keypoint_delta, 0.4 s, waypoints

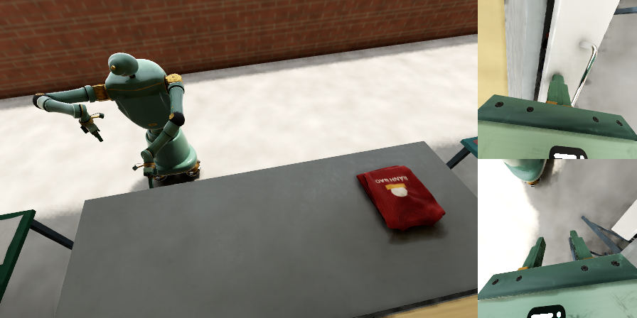R -909 1006 995, -1 100 0, 74 1 -67, 49. L -587 1206 748, 12 51 -85, -10 86 50, 0. Base. Camera 1955, -3 78 62, 100 4 0

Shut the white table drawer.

R500501499502500500502500501 L502500490500500500500500500 B500500500
